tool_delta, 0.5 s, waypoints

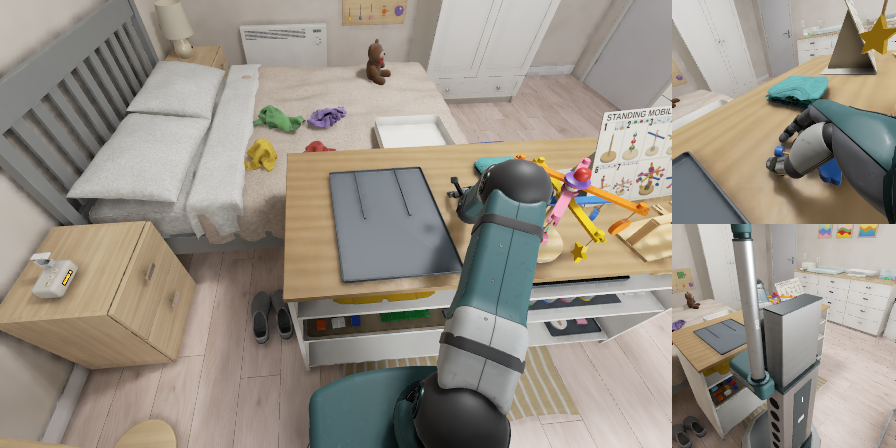R 416 727 755, -28 64 71, 93 -1 37, 17, tips 15 24 125, 16 69 125, 7 44 75. Base. Head -5 50. Camera 1525, 0 77 64, 100 0 0

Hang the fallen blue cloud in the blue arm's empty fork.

R498500502500500500493t500505500i500496500m500500500 B500500500 E500500
